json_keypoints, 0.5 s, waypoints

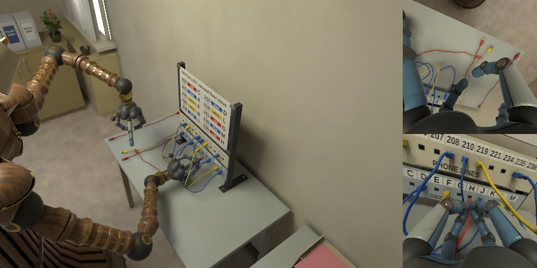R 829 89 885, 99 17 0, 14 -85 -51, 2, tips 0 -11 177, 11 0 177, 0 11 177, -13 0 177. L 542 342 1028, 0 0 -100, -97 24 0, 21, tips 0 20 163, 146 0 157, 0 -20 163, -145 0 159. Base. Camera 374 -921 2049, 33 68 -65, 91 -42 2
{"right": {"points": [710.5, 69.6, 885.3, 827.3, 98.9, 890.6, 830.5, 80.0, 879.2], "thumb": [0.0, -10.8, 176.8], "index": [10.6, 0.0, 177.0], "middle": [-0.4, 11.1, 176.9], "ring": [-12.7, 0.3, 177.3]}, "left": {"points": [542.1, 342.4, 1148.0, 522.1, 347.1, 1028.0, 561.6, 337.4, 1027.9], "thumb": [0.0, 20.0, 163.2], "index": [145.9, 0.0, 157.5], "middle": [-0.3, -20.3, 162.9], "ring": [-144.7, 0.0, 158.8]}, "base": [0.0, 0.0, 0.000]}

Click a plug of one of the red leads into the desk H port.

{"right": {"points": [723.2, 73.9, 886.9, 840.9, 98.9, 891.1, 842.8, 83.9, 877.9], "thumb": [0.0, -3.7, 172.7], "index": [-1.4, 0.0, 169.9], "middle": [-0.4, -0.9, 169.8], "ring": [0.3, 0.3, 169.8]}, "left": {"points": [542.3, 342.4, 1147.9, 522.1, 347.1, 1028.0, 561.8, 337.4, 1027.9], "thumb": [0.0, 19.9, 163.2], "index": [145.7, 0.0, 157.9], "middle": [-0.3, -20.1, 162.9], "ring": [-145.3, 0.0, 158.4]}, "base": [0.0, -0.1, 0.000]}
